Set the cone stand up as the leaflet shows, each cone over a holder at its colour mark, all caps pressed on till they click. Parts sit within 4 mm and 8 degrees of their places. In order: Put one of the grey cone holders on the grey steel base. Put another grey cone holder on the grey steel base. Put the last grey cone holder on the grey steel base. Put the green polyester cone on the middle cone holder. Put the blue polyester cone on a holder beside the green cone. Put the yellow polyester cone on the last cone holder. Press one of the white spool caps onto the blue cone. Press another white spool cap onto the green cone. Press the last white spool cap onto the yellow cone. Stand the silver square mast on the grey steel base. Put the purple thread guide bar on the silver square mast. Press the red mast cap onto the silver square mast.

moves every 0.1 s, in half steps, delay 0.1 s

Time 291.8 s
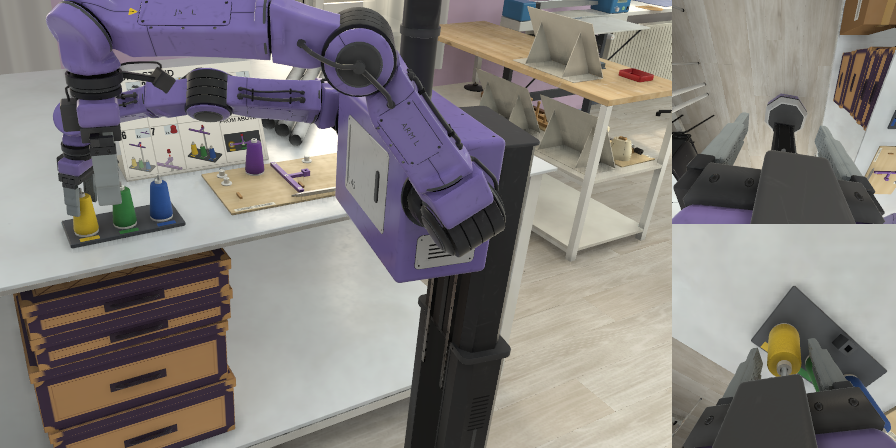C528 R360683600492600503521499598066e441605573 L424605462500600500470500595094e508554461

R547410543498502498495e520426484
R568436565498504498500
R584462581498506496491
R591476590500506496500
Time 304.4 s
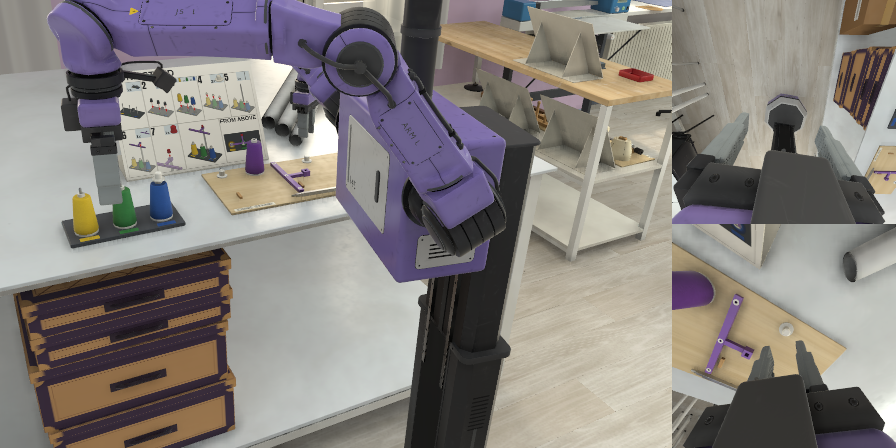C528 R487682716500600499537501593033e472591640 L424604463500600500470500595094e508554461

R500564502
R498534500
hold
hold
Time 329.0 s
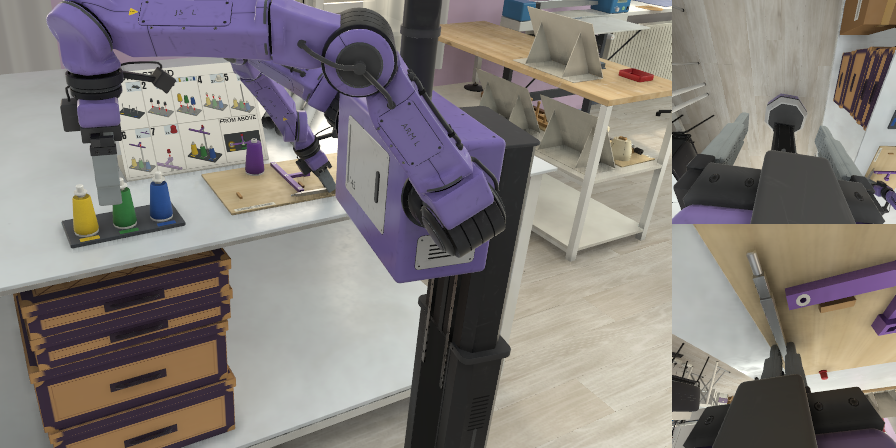C528 R505698667546587520460501592009e451586611 L424605462500600500470500595094e508554461

R425420474491500523500e528418441
R396430467485500532500e538416443
R381440463482500536500e547422452
R373446462480498538500e552428464
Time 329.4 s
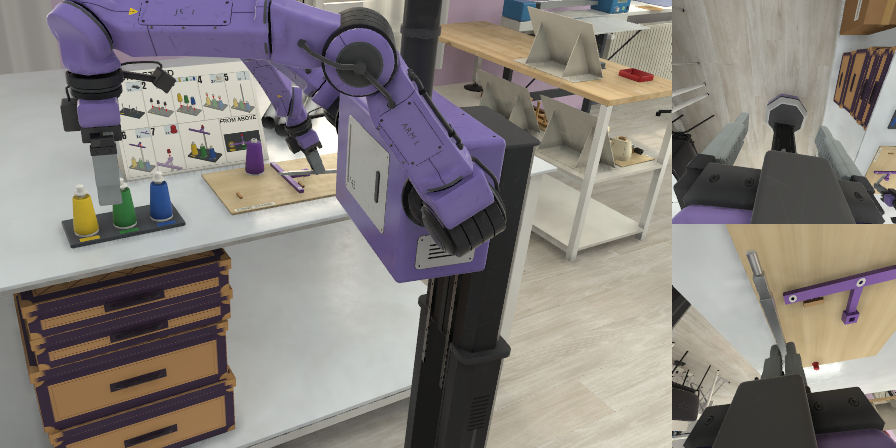C528 R494684663534593516459500591009e455572600 L424605462500600500470500595094e508554461

R371448462480498540500e555436472
R373446462480498540500
R373444460480498540500
R371444460480498540500
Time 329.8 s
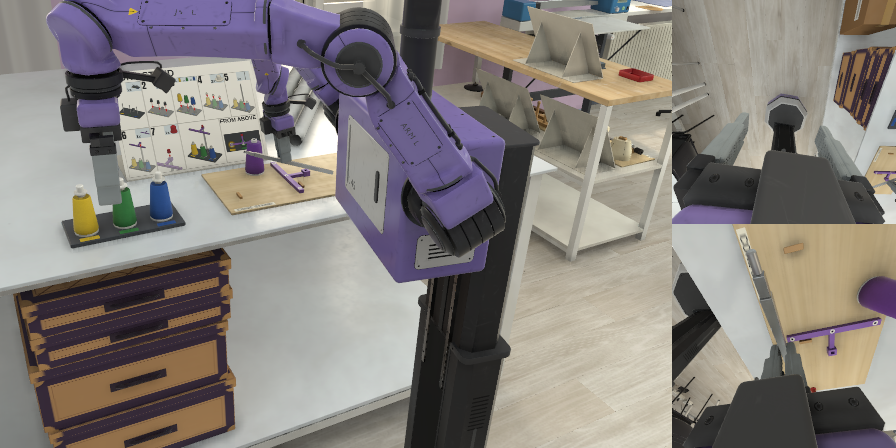C528 R471674656511599504458501591009e465560594 L424605463500600500470500595094e508554461

R371444460480498540500e553462502
R371442460480498540500e547470509
R371440460480498540500e535478506
R371440460480498540500e523486504
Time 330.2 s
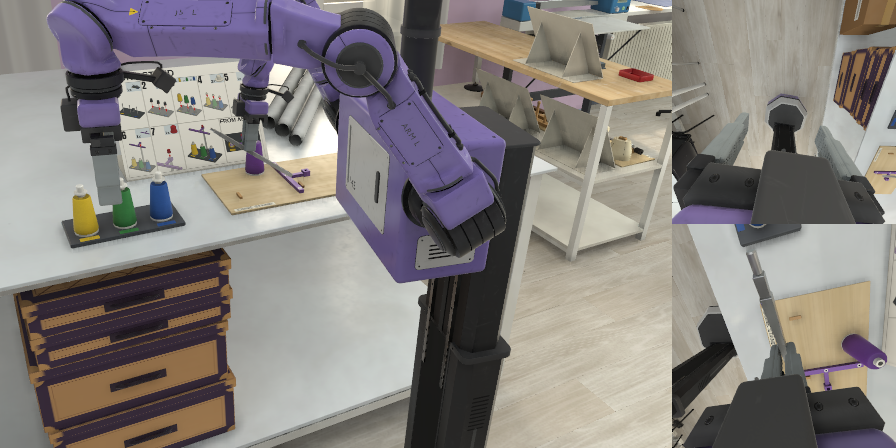C528 R449664648487599492457501590009e474553594 L424605462500600500470500595094e508554461

R371440460480500540500e508496499
R369442458480498540500e505500506
R367446459481498542500e497504510
R367456459479498543500e495508527
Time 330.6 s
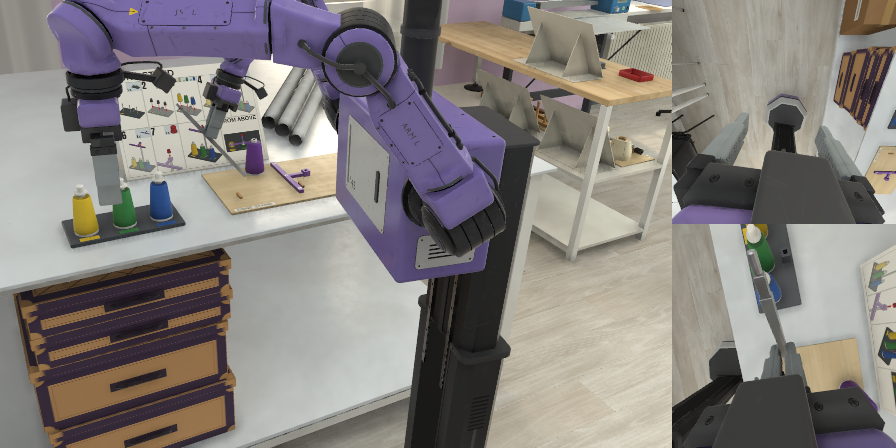C528 R425653641464591481456501590009e477551594 L424605462500600500470500595094e508554461

R365470459479498545500e493512543
R365492459479500545500e489522564
R365508459481500542500e480534575
R369522460481500542500e471550580
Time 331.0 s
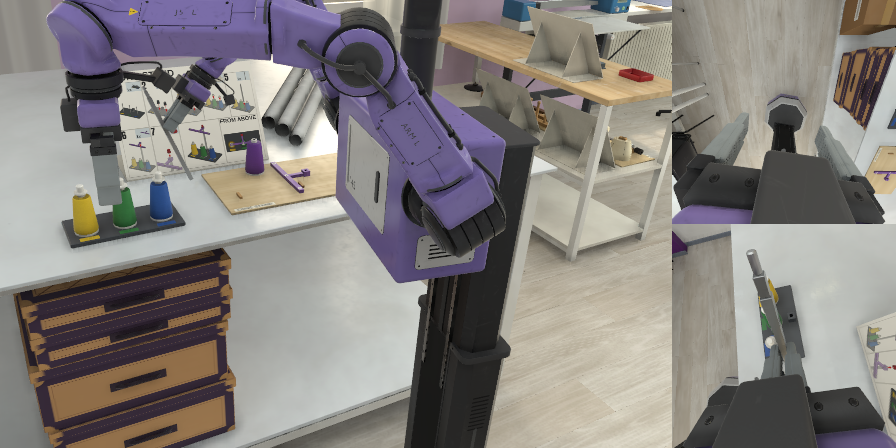C528 R401648633442575469454501589009e475553600 L424605462500600500470500595094e508554461

R375528462482500540500
R400530469484500534500
R427522478489500523500
R460510488494502515500
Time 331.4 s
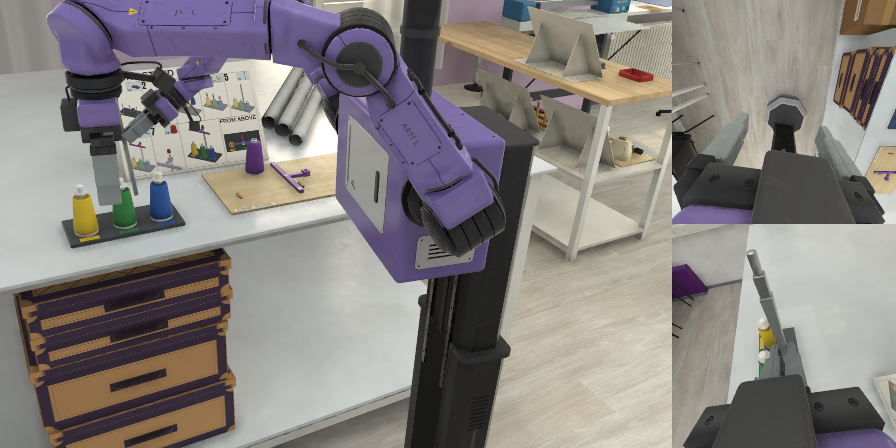C528 R379652625427556461453500588009e469563613 L424605462500600500470500595094e508554461

R483502494
hold
hold
R500500500
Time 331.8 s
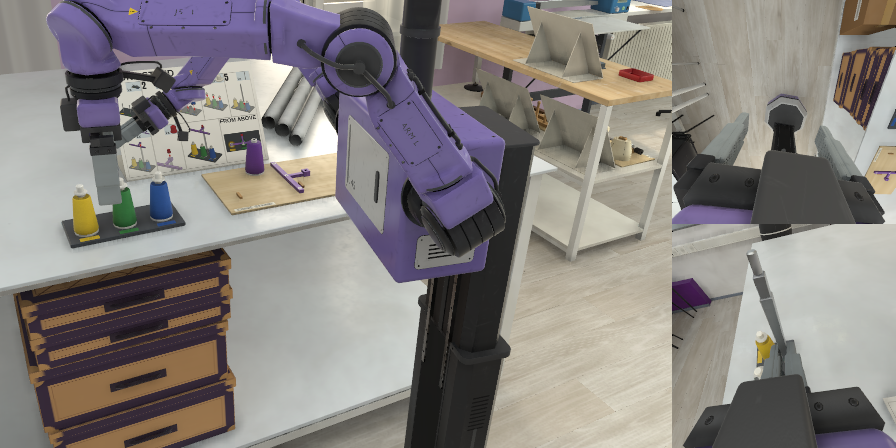C528 R374654624423550460454500589009e468567617 L424605462500600500470500595094e508554461

hold
R500506500500498500500
R500510498
R498512496500498500500
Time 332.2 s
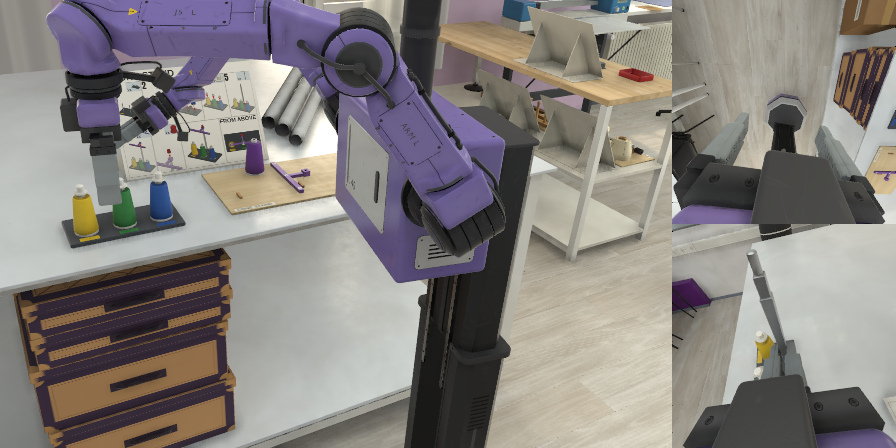C528 R374654624423550460453500588009e468567617 L424605462500600500470500595094e508554461

R498512496
R500514498
R500514500498500498500
R500514502
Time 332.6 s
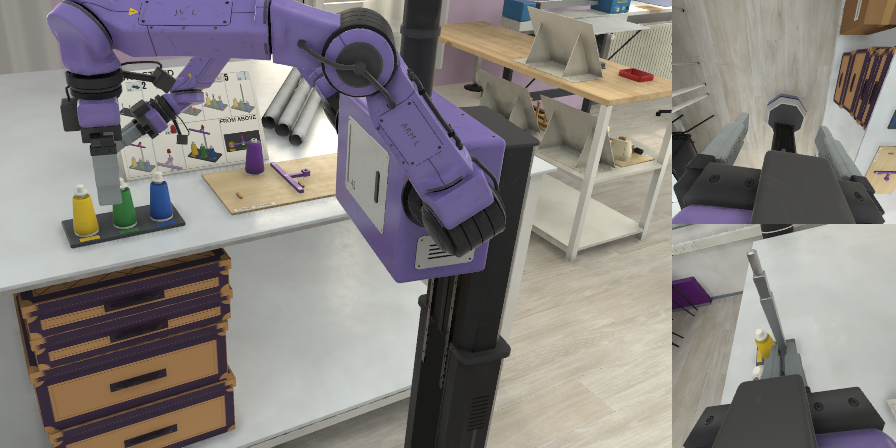C528 R374656623424550459452500588009e467569618 L424605462500600500470500595094e508554461

R500512502
R500512502498500498500
R500512502
R500512502498500498500
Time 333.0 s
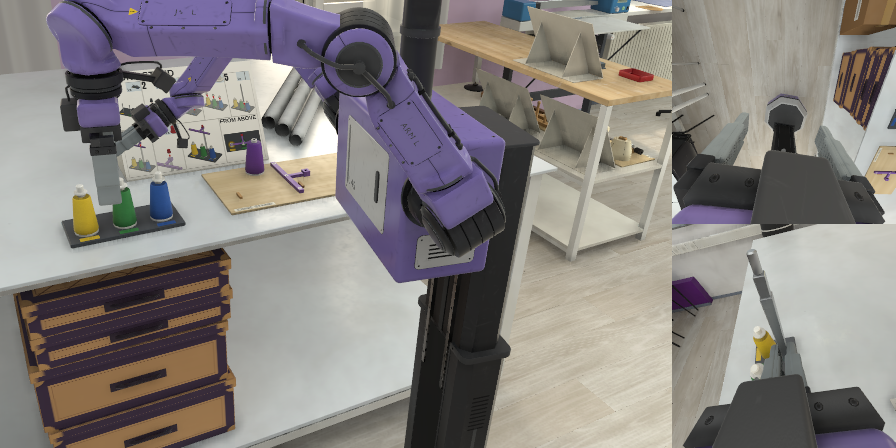C528 R373659624424550458452501588009e466570619 L424605463500600500470500595094e508554461

R500512502
R500512500
R500514500498500500500
R502512500
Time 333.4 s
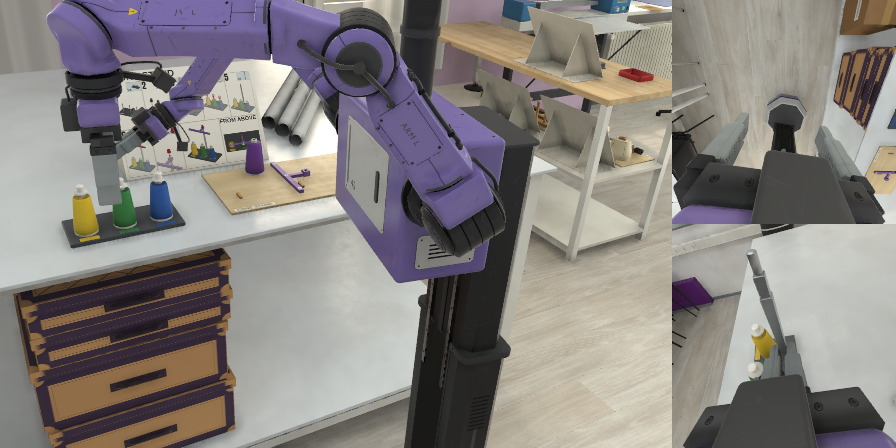C528 R373661624424550458452502588009e465572620 L424605462500600500470500595094e508554461

R502510500e494508499
Re493504495
hold
hold
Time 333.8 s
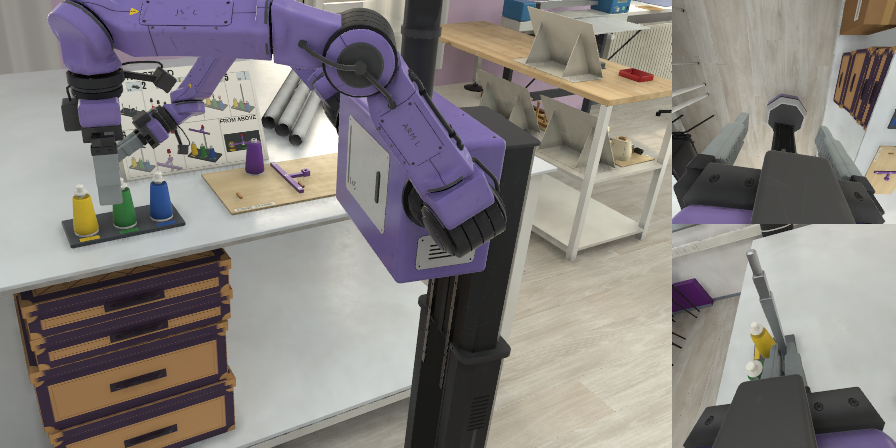C528 R373663624424549458453502588009e464573620 L424605462500600500470500595094e508555461

hold
R500500500
hold
hold
R500500500500500500500
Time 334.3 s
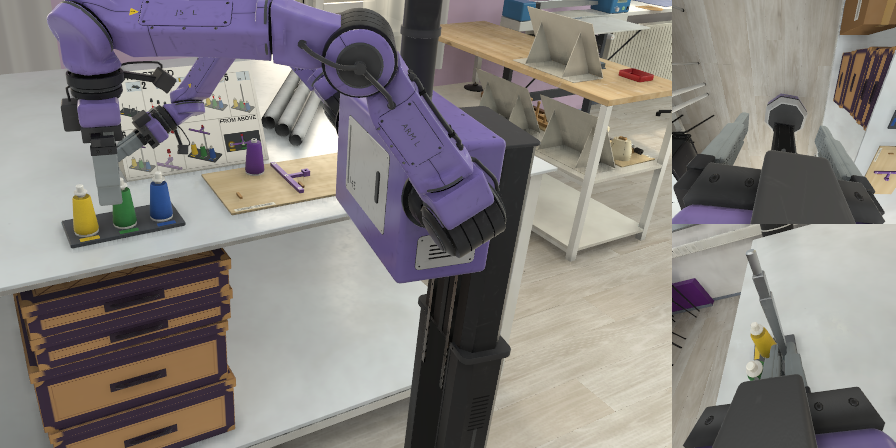C528 R373663624424549458453503588009e464573620 L424605462500600500470500595094e508555461

hold
hold
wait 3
R500500500500500500520
hold
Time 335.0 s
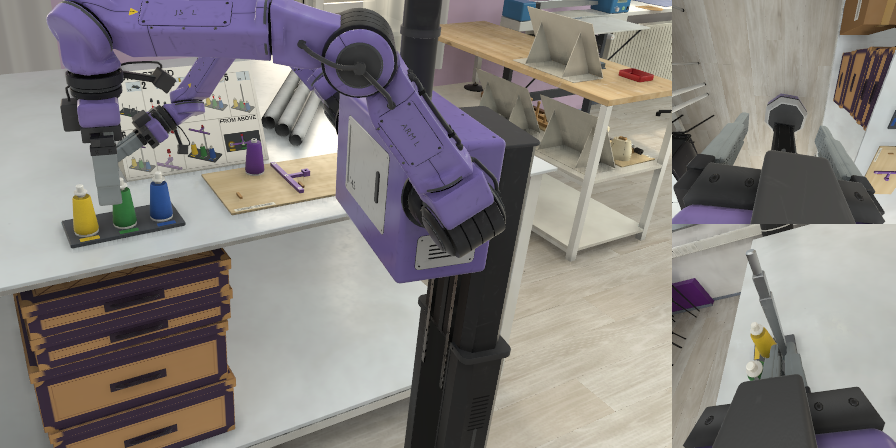C528 R373663624424549458453503588009e464573620 L424605462500600500470500595094e508555461

hold
hold
R511498505
R534496516500500498500
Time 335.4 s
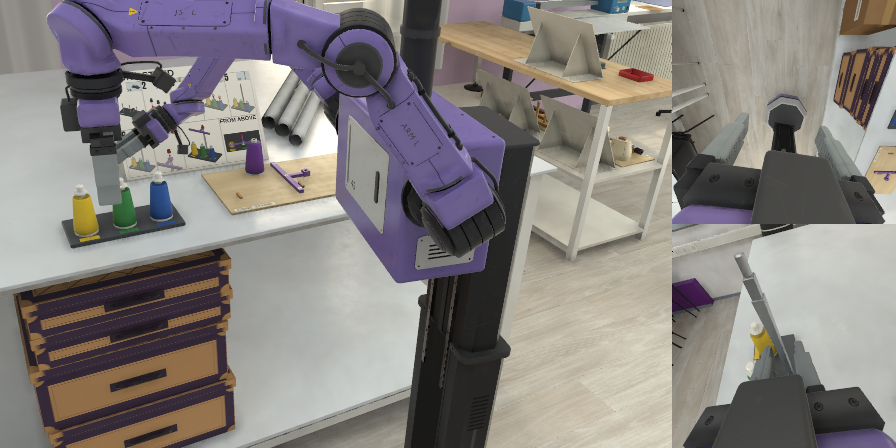C528 R373663624424549458453503588029e464573620 L424605462500600500470500595094e508555461

R562494533502500496500
R588498549505500489500
R605502557510498481500e527464489
R612510562513498474500e517466476
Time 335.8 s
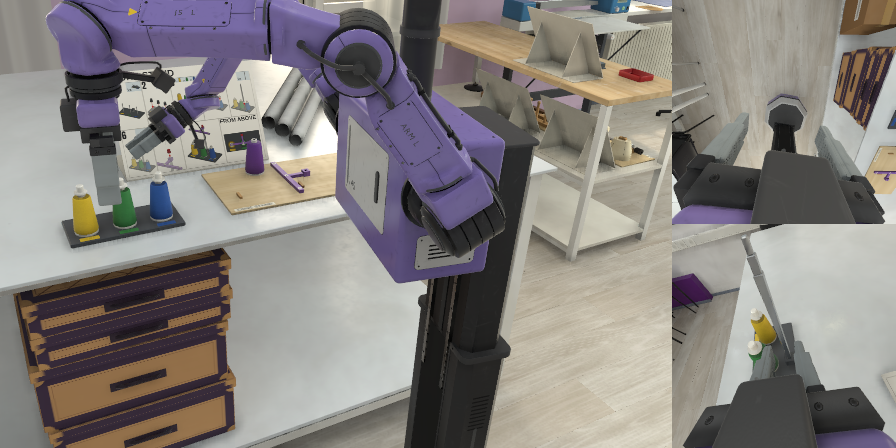C528 R385662631426553459453503588029e468570622 L424605462500600500470500595094e508555461

R614514564515500472503e509472473
R614516564515500472500e507478475
R614514564515500470500e504482477
R614514566515500470500e498488480
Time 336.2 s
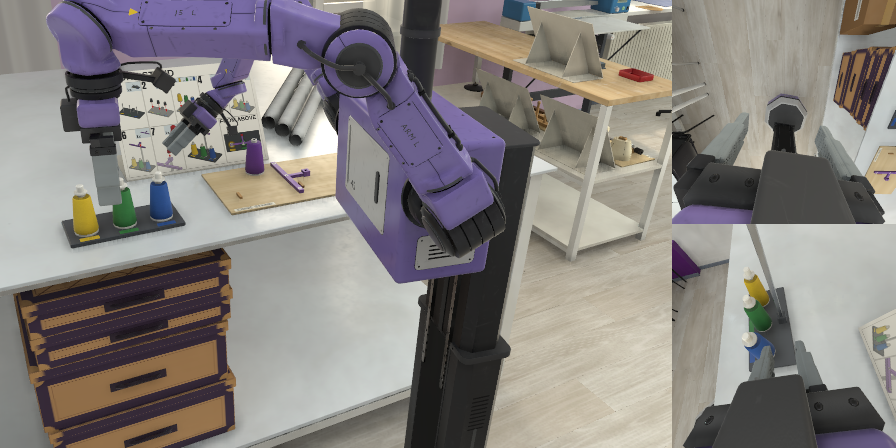C528 R405665643436568464453502588032e471564618 L424605462500600500470500595094e508555461

R616514568515500470500e494494483
R616514566517500470500
R616514566517500468503
R616514566517500468500
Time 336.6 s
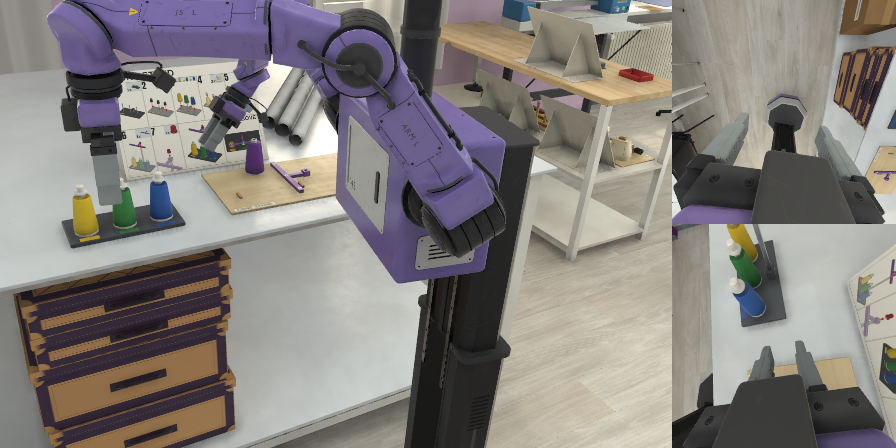C528 R426667655449582472454502589034e471562615 L424605462500600500470500595094e508555461

R616514568515500470500e482514500
R616514568515500470500
R616512568517498470500
R616512568517500470500
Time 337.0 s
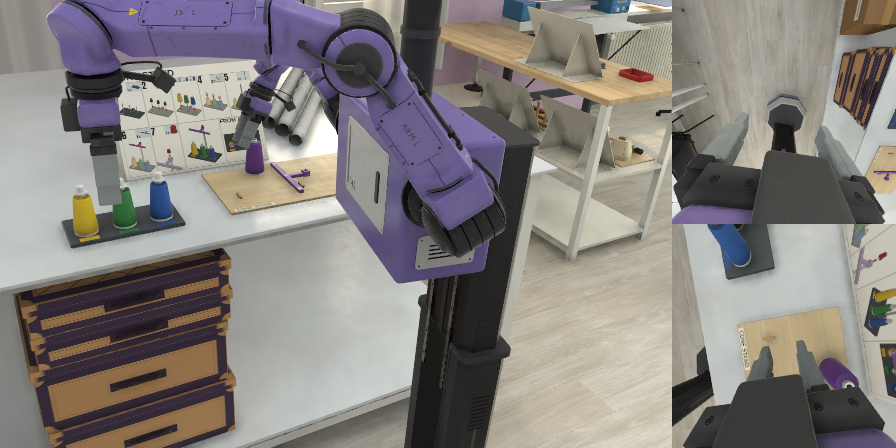C528 R447669668465592480455502589035e469564614 L424605462500600500470500595094e508555461

R618512567517500470503e481528514
R618510567517500468500e478534519
R616510568517500468500e480536520
R614510566517500470500e485536526
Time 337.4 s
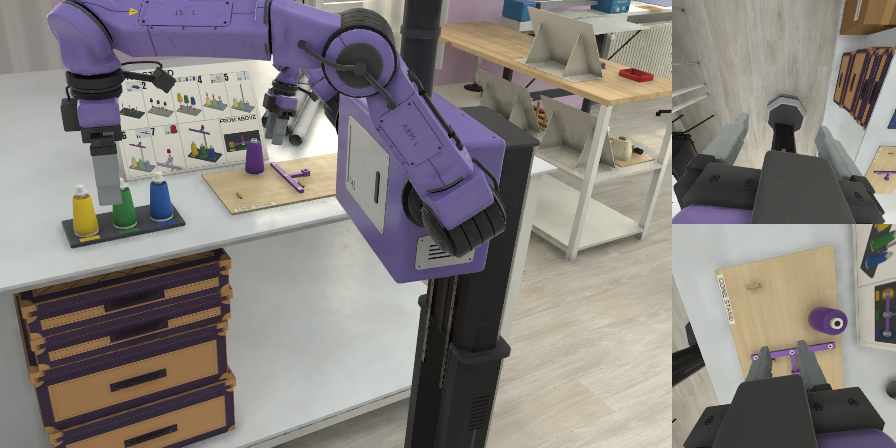C528 R467671680483598490455501589038e466569617 L424605462500600500470500595094e508555461

R605510561515500472500e489536527
R586506549512500479500e493530523
R558504534508500485500
R532500519505500491500
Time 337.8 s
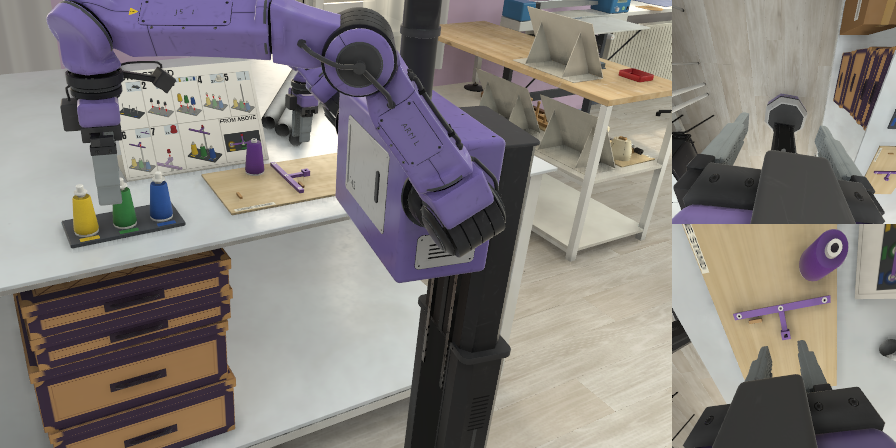C528 R485673690497600498455501589038e464574622 L424605463500600500470500595094e508554461

hold
hold
hold
hold
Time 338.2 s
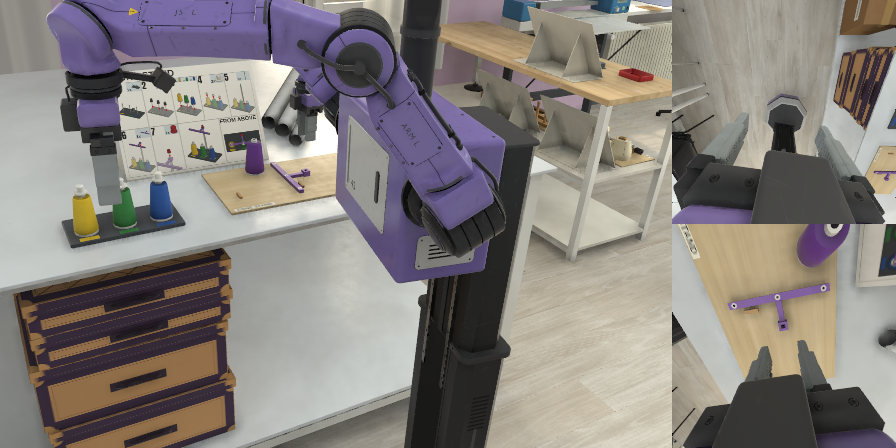C528 R487673692500600500455500589038e464576623 L424605462500600500470500595094e508554461

R500528498
R500556498
R500582496
R498590498
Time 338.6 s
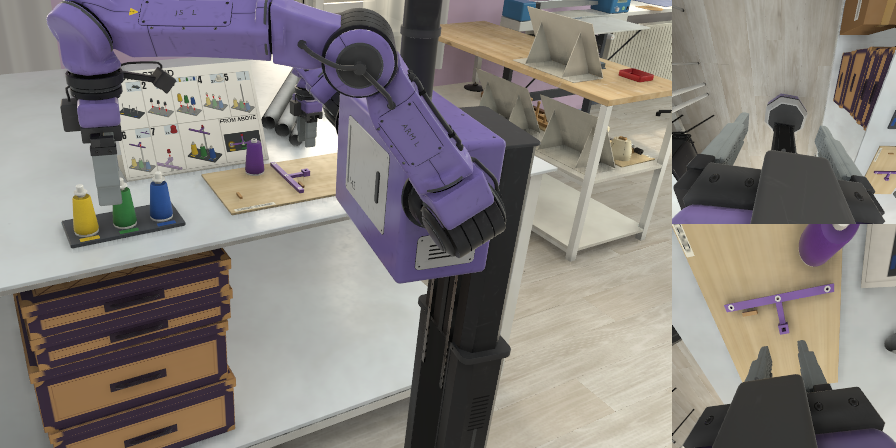C528 R487679692500600500455500589038e464578625 L424605462500600500470500595094e508554461

R498592498502500500500e502544532
R500586500e501544530
R502570500
R500552500
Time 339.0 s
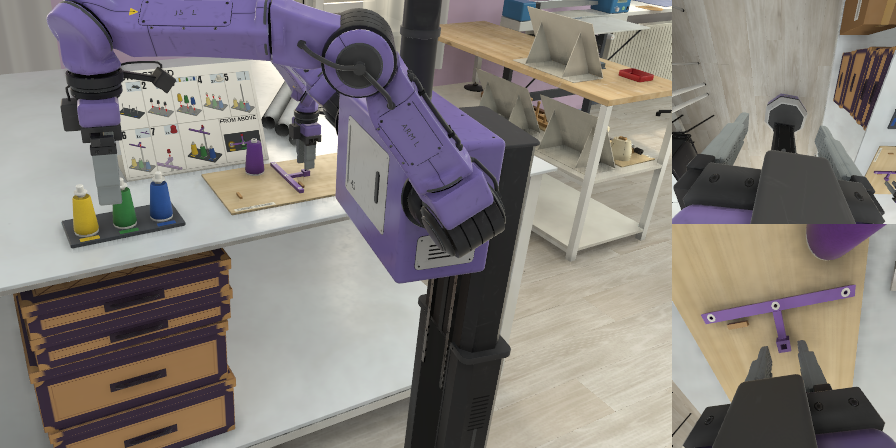C528 R487696691500600500455500589038e465585631 L424605463500600500470500595094e508555461

R500530500
hold
R500502498
R500500498500500500462
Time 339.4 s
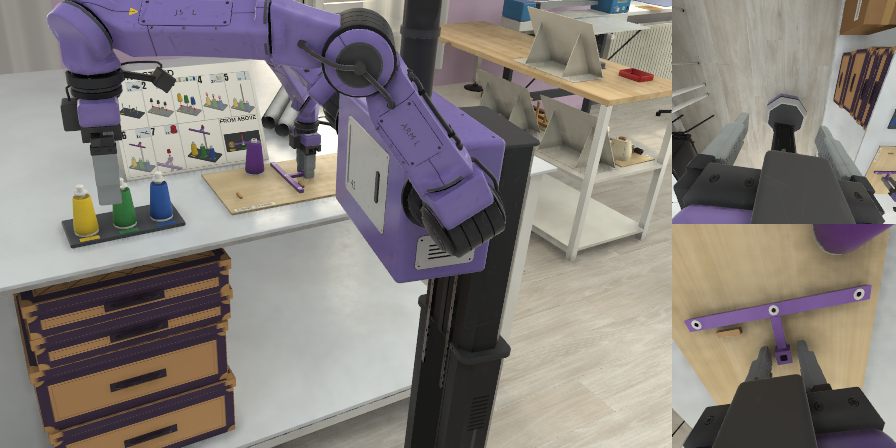C528 R487701692500600500455500589038e466589634 L424605463500600500470500595094e508555461

hold
hold
hold
hold
hold
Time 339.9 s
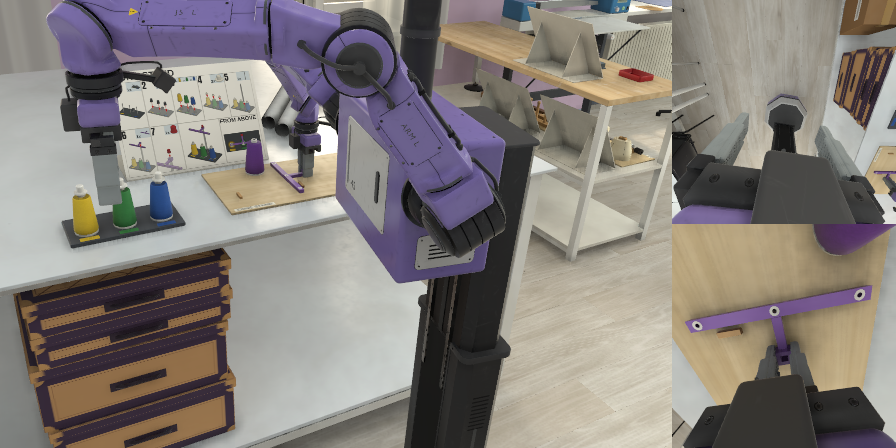C528 R487701691500600500455500589020e466589634 L424605462500600500470500595094e508555461

R500468500
R500432500
R496398496500498500500
R491384489500496500500e486446445
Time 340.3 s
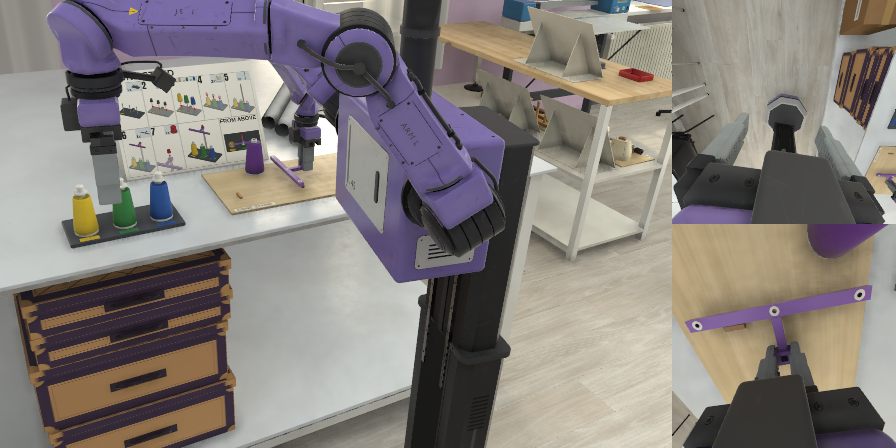C528 R487694692500600500455500589020e465586632 L424605463500600500470500595094e508555461

R471384475498488500500e480444432
R451396459498478500500e477446418
R429416444498468500500
R414434433500462500500
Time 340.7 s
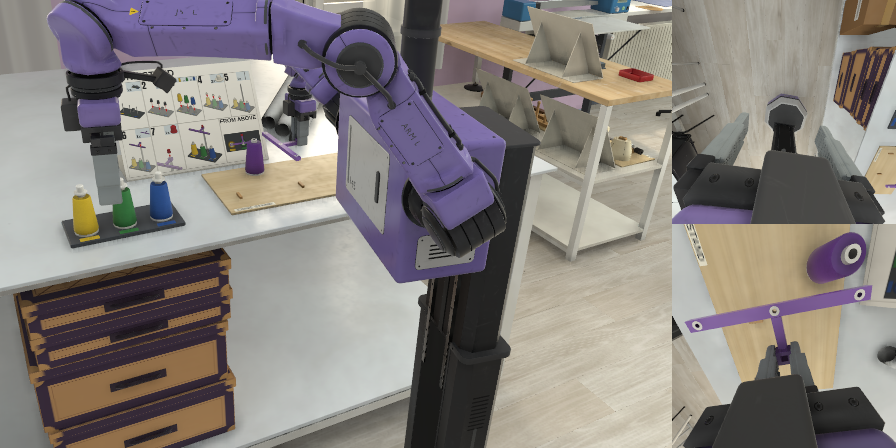C528 R481674687500600501447499585020e462575620 L424605462500600500470500595094e508555461

R407444426498460500500
R407446424498460498500e487468403
R407448424498458500500e491474404
R405448424498458500500
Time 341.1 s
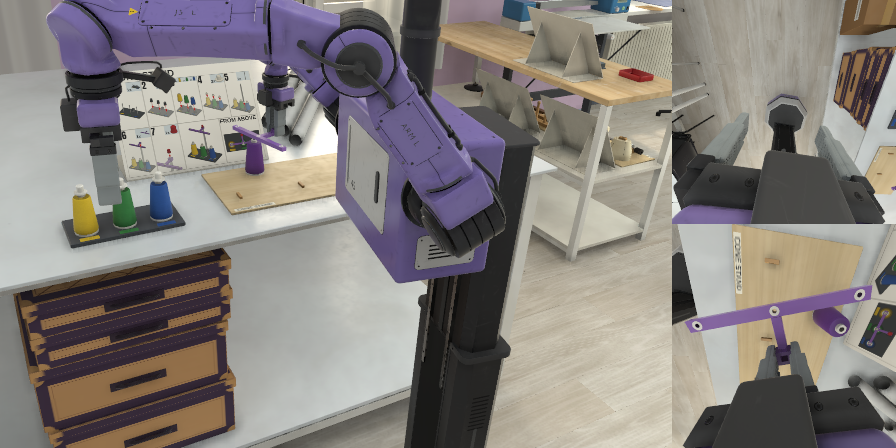C528 R465663673500600501428500569020e459568602 L424605462500600500470500595094e508555462

R405448424498458500500
R405448424498458500500e511482418
R405448424500458500500e513486422
R405448424500460500500e514488430
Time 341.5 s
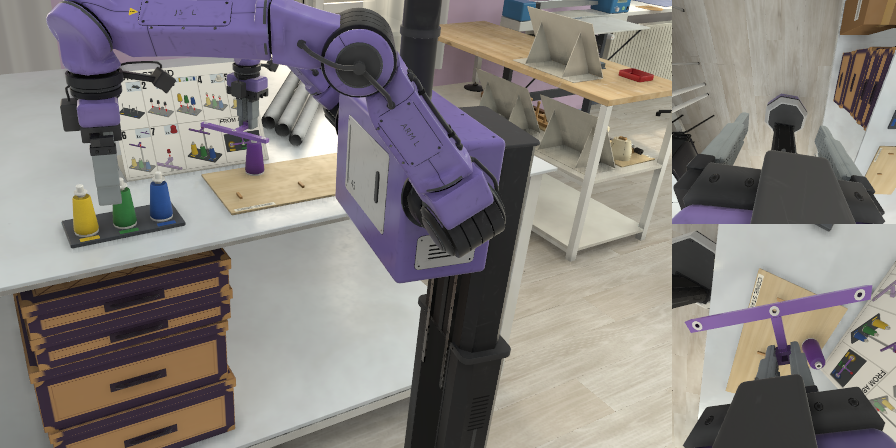C528 R448654660500600501412500548020e460564586 L424605462500600500470500595094e508555462

R405448424498460500500e517488440
R405448424498458500500e517490450
R405448424498458500500e517494456
R405448424500458500500e514494464
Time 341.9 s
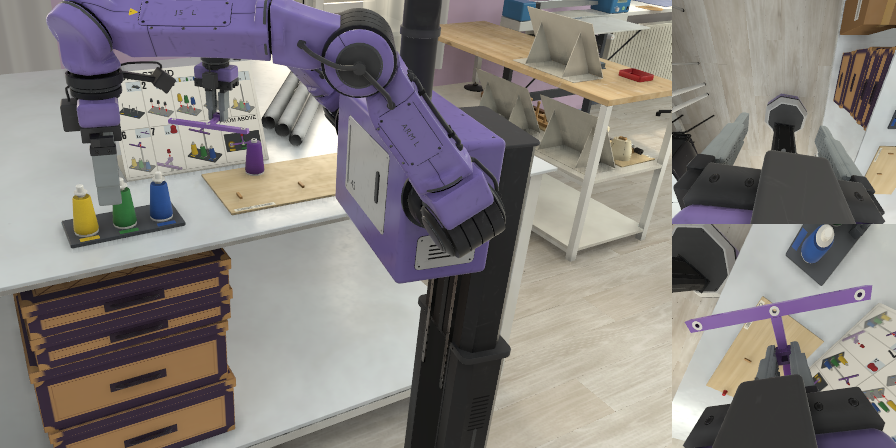C528 R431644646500600501403500525020e463562574 L424605462500600500470500595094e508555462

R401450427498458500500e509498475
R398454431498458500500e501502488
R391462442498458500500e491508505
R384470451500456500500e478516521
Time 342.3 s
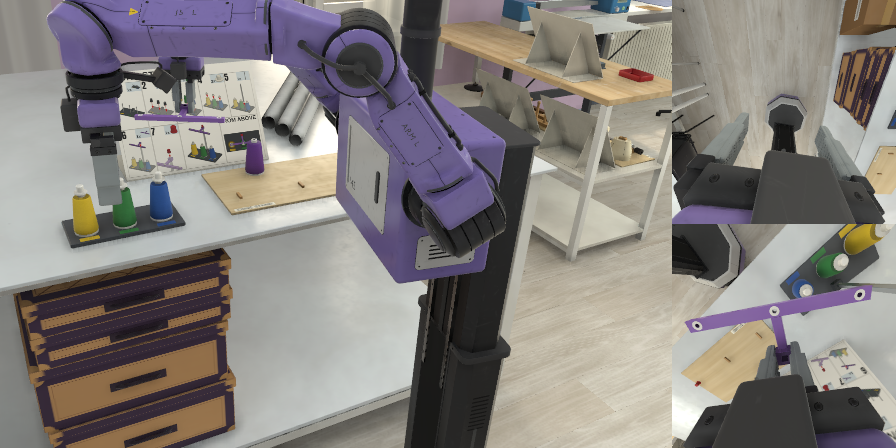C528 R414635633501600501400501499020e465562569 L424605462500600500470500595094e508555462

R377478463498456502500e466526536
R372486474498458502500
R371492482498460502500
R376496486500462502500
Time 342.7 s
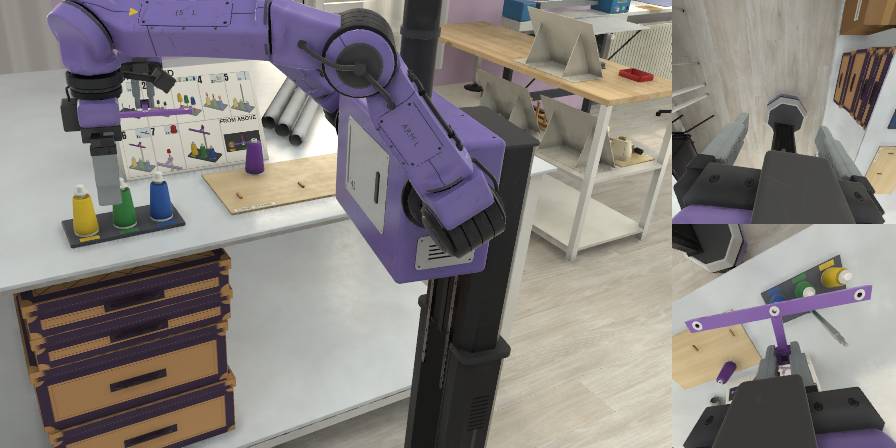C528 R392631626501600500404501472020e459566574 L424605462500600500470500595094e508555461

R396498489500468502500
R425498492500476502500
R457498497498486502500
hold
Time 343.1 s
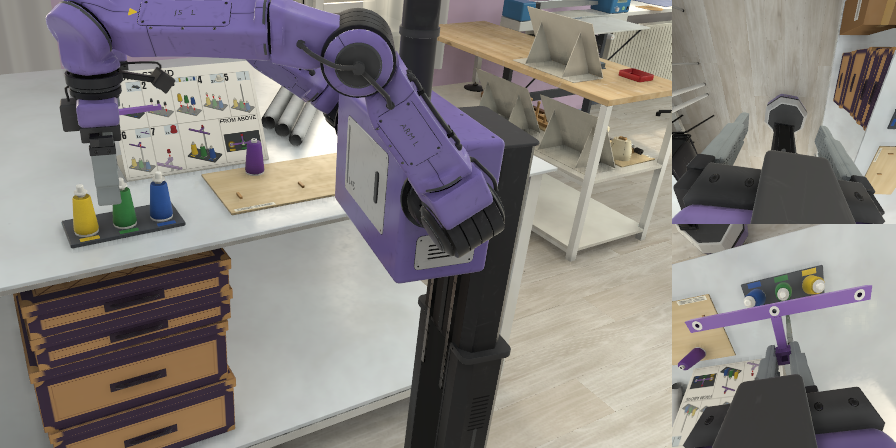C528 R375631624501600501411501454020e451576586 L423605463500600500470500595094e508555461

hold
R502498500500500502500
hold
R500500500
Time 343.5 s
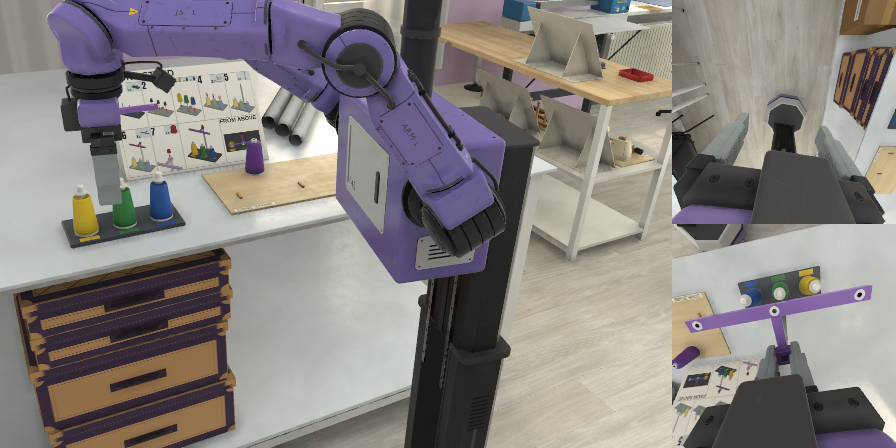C528 R373631624500600500412500453020e450578589 L424605462500600500470500595094e508555461

hold
R500504498
R502508498
R502512496
R500512496498500500500
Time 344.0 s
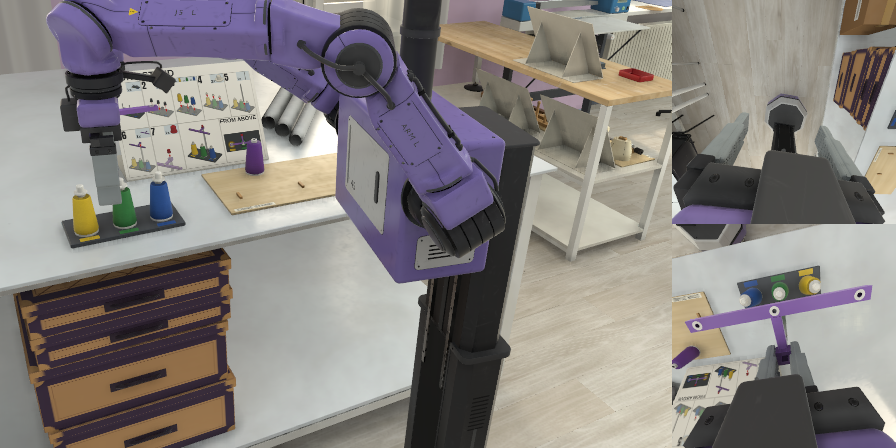C528 R373632623500600500412500453020e450578588 L424605462500600500470500595094e508555461

R500514498
R500514500
R500514500
R500512500
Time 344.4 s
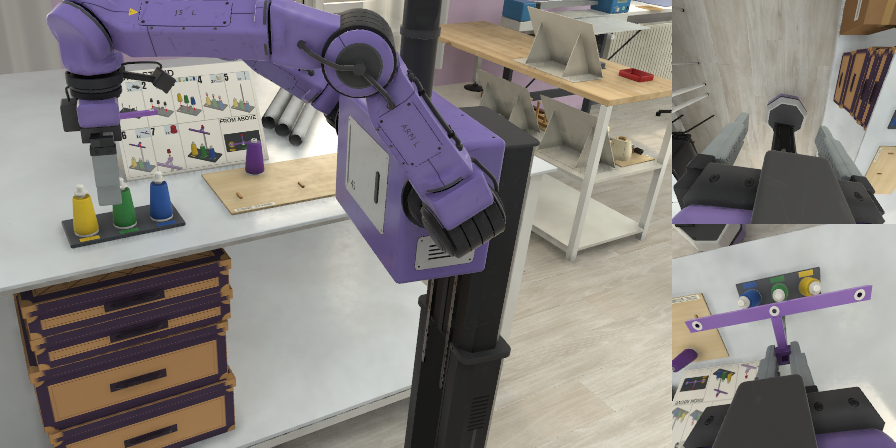C528 R373634623500600499412500453020e450578588 L424605462500600500470500595094e508555461

R500512498e495508491
R500512498
R500512498502500500500
R500512500
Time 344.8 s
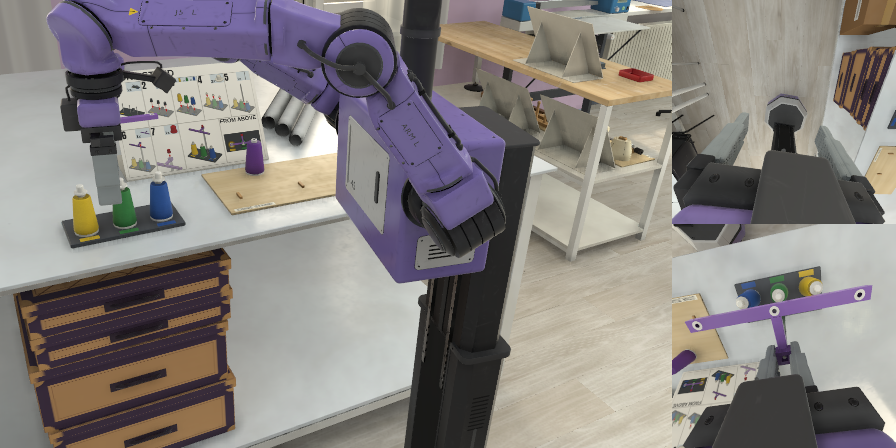C528 R373637623500600500412500453020e449579586 L424605462500600500470500595094e508555461

R500514500504500502500
R500514500504500504500
R500512498506500503500
R500508498
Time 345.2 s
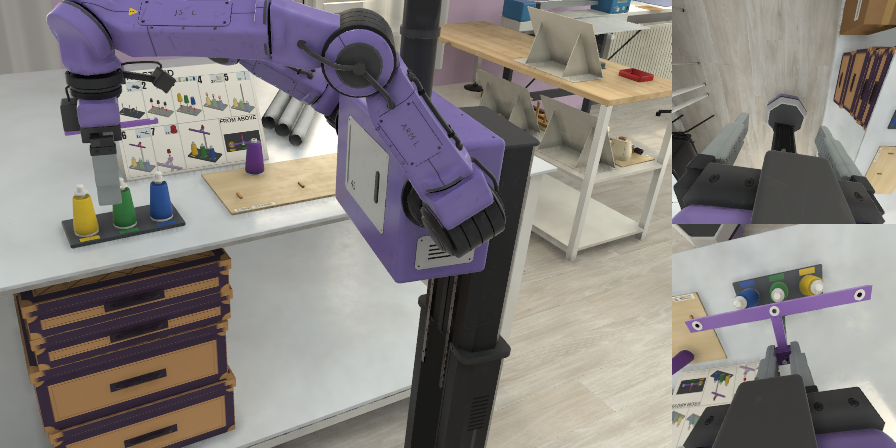C528 R373639623499600502412500453020e449580584 L424605463500600500470500595094e508555461

hold
hold
hold
R500502500500500500520
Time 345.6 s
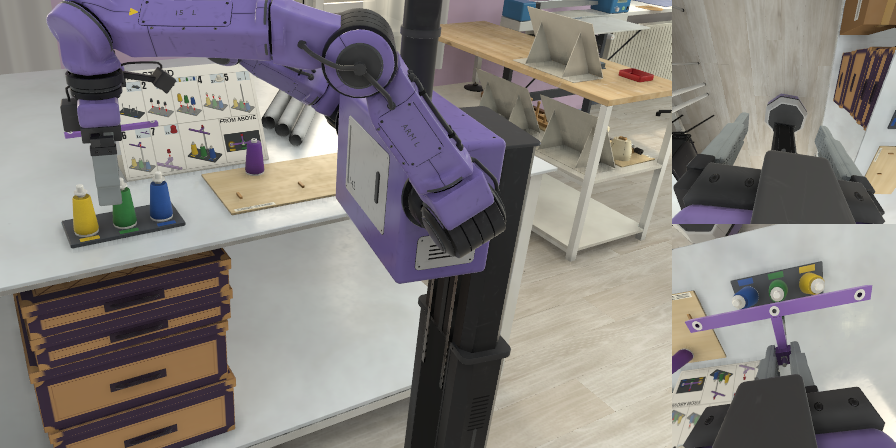C528 R373640623498600504412500453020e449580583 L424605462500600500470500595094e508555461

R500502500
hold
hold
R502488500
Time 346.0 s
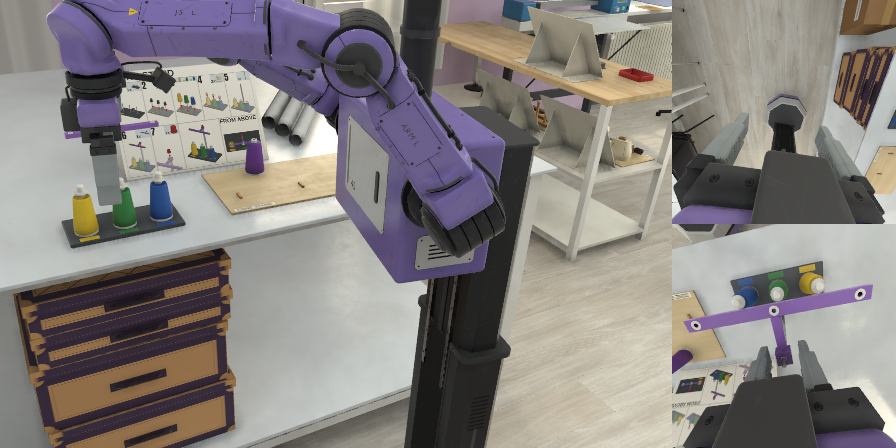C528 R373640623498600504412500453040e449580583 L424605462500600500470500595094e508555461

R504460502
R517438508500506500500
R551444522500518500500
R589470538500530500500e538444466
